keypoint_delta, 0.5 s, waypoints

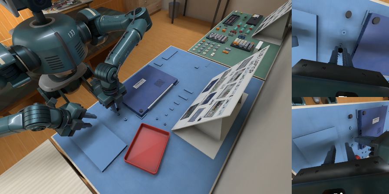R -242 521 325, 37 82 44, 51 -58 63, 30. L -150 546 403, -1 100 0, 64 1 76, 15. Base. Camera 594, -3 76 65, 100 3 0

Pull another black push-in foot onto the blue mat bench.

R500500500500500500500500500 L500515502491500488509500510 B500500500
